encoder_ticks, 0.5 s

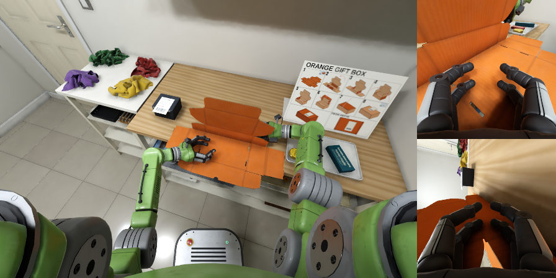R joints 27 -1 74 5 102 -111 103, 570 -189 951, 33 86 -39, 3 -42 -91, 13, tips 18 -15 147, 18 14 147, -18 15 147, -18 -15 146. L joints 3 -24 46 67 96 -84 28, 502 -3 909, 37 -87 -31, -92 -39 -2, 46, tips 18 31 146, 18 -31 147, -18 -30 147, -18 30 146. Torso joints 742. Base. Head 0 56. Camera 100 -1 1577, 56 0 -83, 0 -100 0
2354,2033,2894,2110,3214,784,3220,13,18,-15,147,18,14,147,-18,15,147,-18,-15,146,2087,1771,2568,2811,3136,1093,2367,46,18,31,146,18,-31,147,-18,-30,147,-18,30,146,742,0,0,2048,2049,2685

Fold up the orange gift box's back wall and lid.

2337,1913,2976,2217,3148,777,3057,14,18,-15,147,18,14,147,-18,14,147,-18,-14,146,2085,1777,2560,2799,3129,1096,2367,46,18,31,146,18,-31,147,-18,-39,148,-18,33,147,741,0,0,2048,2049,2685
